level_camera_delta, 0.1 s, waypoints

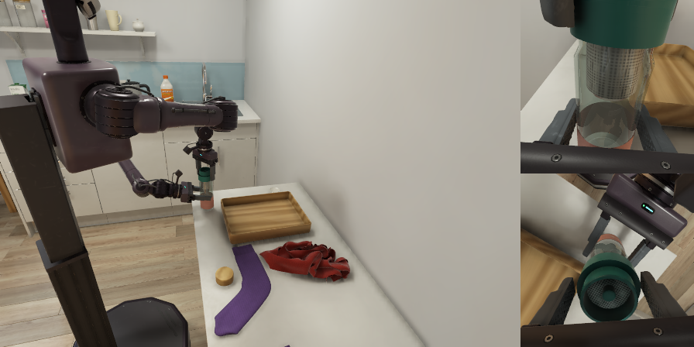R -215 614 1114, 0 100 0, -80 0 60, 74. L -213 717 1116, 93 25 27, 28 0 -96, 61. Base. Camera 794, 2 47 88, 100 -5 0

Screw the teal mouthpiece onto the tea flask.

R499501499500436500501 L501500500500500500490 B500500501
